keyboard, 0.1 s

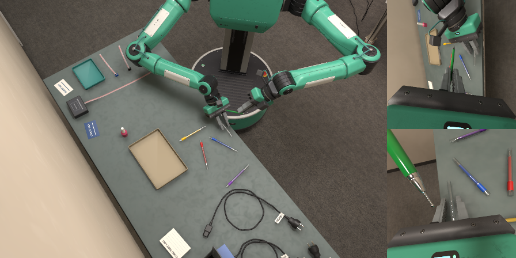R 140 1457 726, 38 72 -58, -84 0 -55, 22. L 198 1290 712, -70 69 -20, 67 73 15, 6. Camera 1472, 0 90 44, 100 0 0

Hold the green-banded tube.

R> s1 x14 L> x6
